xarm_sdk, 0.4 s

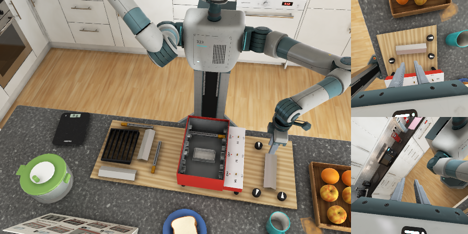R 191 -379 1579, -76 -2 -65, 56 50 -66, 32. L 596 318 1127, 0 0 -100, 100 -1 0, 32. Base. Camera 1288 77 2193, -59 -15 -79, -18 98 -5
right.set_servo_cartesian([191.2, -379.4, 1579.4, -134.5, -21.5, 111.5])
right.set_gripper_position(213)
left.set_servo_cartesian([596.3, 318.0, 1126.9, -179.8, 0.2, 89.7])
left.set_gripper_position(212)
base.move(0.0, 0.0, 0.0)

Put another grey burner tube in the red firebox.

right.set_servo_cartesian([139.7, -281.1, 1528.5, -145.1, -18.8, 77.7])
left.set_servo_cartesian([607.1, 351.7, 1121.4, -179.9, -0.2, 89.7])
base.move(-0.1, 0.0, 0.0)
